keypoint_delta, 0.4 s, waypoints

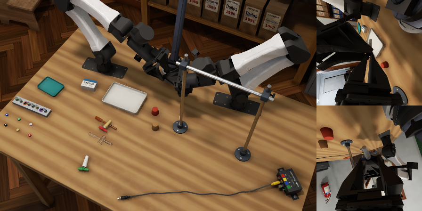R 20 1108 928, 73 56 -39, 55 -14 82, 39. L 31 1111 925, -90 41 15, 40 91 -10, 8. Camera 2013, 0 82 58, 100 0 0

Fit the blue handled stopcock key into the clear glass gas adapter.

R497499502488505483511499518 L500501500497493501503507499
